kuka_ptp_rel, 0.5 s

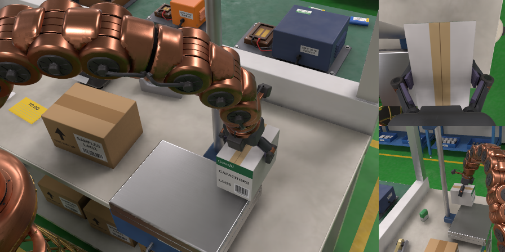R joints 44 15 12 17 -2 19 -61, 452 -488 187, 28 2 -96, 1 -100 -2, 88. Torso joints 592. Camera -128 -761 919, 56 42 -71, 53 -85 -8

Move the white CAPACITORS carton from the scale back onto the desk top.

PTP_REL {A1 6.70, A2 6.36, A3 -8.53, A4 -8.80, A5 13.81, A6 5.85, A7 1.85}
GRIP(78.6)
SET_torso({t1 -0.8})
